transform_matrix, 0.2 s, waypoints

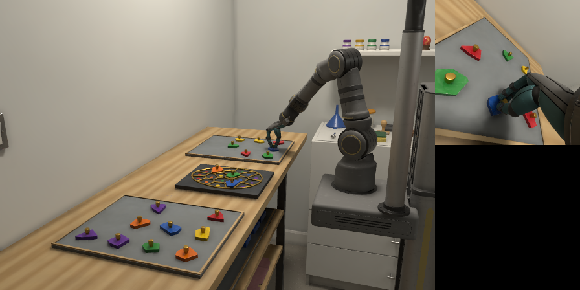R 400 -249 33, 0 0 -100, 94 -34 0, 7, tips 13 27 105, 20 45 106, 5 49 106. Base. Camera 29 1360 512, 35 -90 -28, -93 -36 -2
matrix: 0.341 0.940 0.001 0.400 0.940 -0.341 0.003 -0.249 0.004 0.000 -1.000 0.033; gripper: 0.007; thumb: 0.013 0.027 0.105; index: 0.020 0.045 0.106; middle: 0.005 0.049 0.106
base: 0.000 0.000 0.000

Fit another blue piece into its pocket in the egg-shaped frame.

matrix: 0.341 0.940 0.001 0.400 0.940 -0.341 0.004 -0.249 0.004 0.000 -1.000 0.040; gripper: 0.000; thumb: 0.013 0.039 0.102; index: 0.019 0.043 0.104; middle: 0.005 0.043 0.104
base: 0.000 0.000 0.001
